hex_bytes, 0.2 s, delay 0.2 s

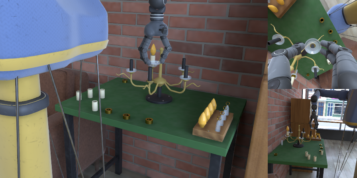R 102 259 1215, 0 100 -1, -94 0 -34, 49, tips 0 -36 177, 15 35 178, -15 36 178. Base. Camera 520, 1 32 95, 100 -2 0

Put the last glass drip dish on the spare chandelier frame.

73C80781A800800800C58800800800800800800800800800800800800
